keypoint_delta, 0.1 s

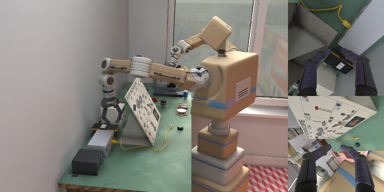R 127 548 1849, -35 62 -70, 64 71 30, 24, tips 0 -21 146, 0 19 147. L -151 671 1519, 12 99 6, -87 13 -48, 25, tips 0 21 146, 0 -21 146. Base. Camera 785, 0 33 95, 100 -1 0

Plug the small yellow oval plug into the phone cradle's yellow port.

R500500499497497499503503502i500500499 L501501503504499505497500499t500500500i500500500 B500500500
